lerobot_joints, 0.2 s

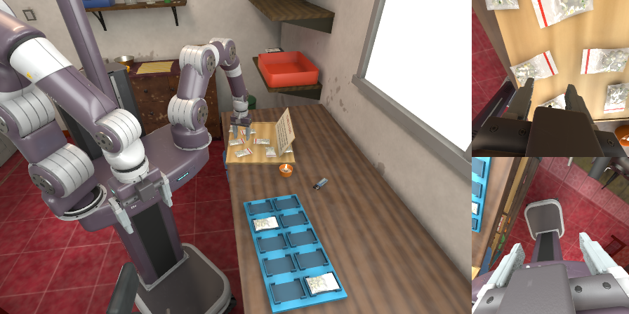R joints -24 -9 7 137 0 44 24, 261 -98 324, 0 0 -100, 0 -100 0, 94. L joints 109 35 47 73 1 25 4, -69 568 64, 1 0 -100, 91 41 1, 54. Torso joints 757. Base. Camera 696 -228 785, -57 55 -61, 72 69 -4
{"right_j1.pos": -23.9, "right_j2.pos": -8.6, "right_j3.pos": 7.2, "right_j4.pos": 137.1, "right_j5.pos": 0.1, "right_j6.pos": 44.4, "right_j7.pos": 23.8, "right_grip.pos": 100, "left_j1.pos": 109.0, "left_j2.pos": 34.9, "left_j3.pos": 47.0, "left_j4.pos": 72.9, "left_j5.pos": 1.1, "left_j6.pos": 25.4, "left_j7.pos": 4.3, "left_grip.pos": 57, "t1.pos": 756.7, "forward.pos": 0.0, "left.pos": 0.0, "turn_left.pos": 0.0}

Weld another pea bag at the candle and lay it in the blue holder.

{"right_j1.pos": -24.0, "right_j2.pos": -8.6, "right_j3.pos": 7.2, "right_j4.pos": 137.1, "right_j5.pos": 0.0, "right_j6.pos": 44.4, "right_j7.pos": 24.0, "right_grip.pos": 100, "left_j1.pos": 113.9, "left_j2.pos": 43.5, "left_j3.pos": 40.5, "left_j4.pos": 63.4, "left_j5.pos": -0.3, "left_j6.pos": 32.5, "left_j7.pos": 5.6, "left_grip.pos": 57, "t1.pos": 756.7, "forward.pos": 0.0, "left.pos": 0.0, "turn_left.pos": 0.0}
